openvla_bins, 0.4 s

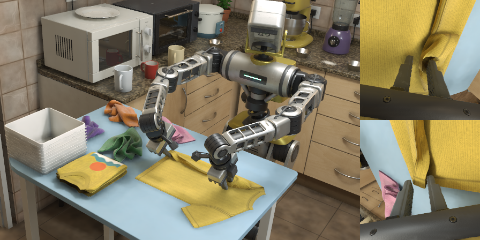R -37 111 1692, 31 49 81, -50 81 -30, 24. L 157 208 1536, 22 62 75, 54 -72 44, 24. Base. Camera 906, 6 -89 -46

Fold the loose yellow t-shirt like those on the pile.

120 111 106 116 124 136 65 123 108 106 120 125 132 65 128 128 128
